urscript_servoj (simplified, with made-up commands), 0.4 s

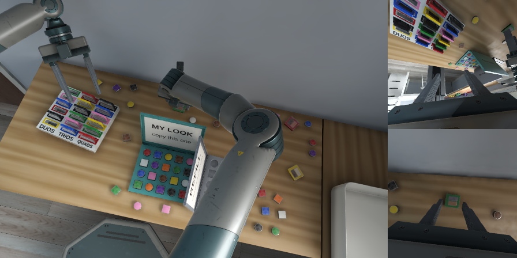R joints 88 27 -118 81 -101 56 70, 731 -196 43, 23 -4 -97, -15 -99 0, 62. L joints 80 21 -80 58 121 -107 73, 615 94 232, -61 -36 -71, 50 -87 0, 76. Torso joints 711. Camera 251 -254 978, 38 -2 -93, 14 -99 7
right: servoj([1.5414, 0.4640, -2.0650, 1.4103, -1.7680, 0.9691, 1.2202])
right: rq_move(131)
left: servoj([1.4010, 0.3601, -1.3970, 1.0103, 2.1188, -1.8616, 1.2762])
left: rq_move(103)
set_torso([0.711])

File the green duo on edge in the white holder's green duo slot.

right: servoj([1.5154, 0.4502, -2.0616, 1.3652, -1.7557, 0.9583, 1.1900])
left: servoj([1.4011, 0.3589, -1.3973, 1.0081, 2.1181, -1.8620, 1.2746])
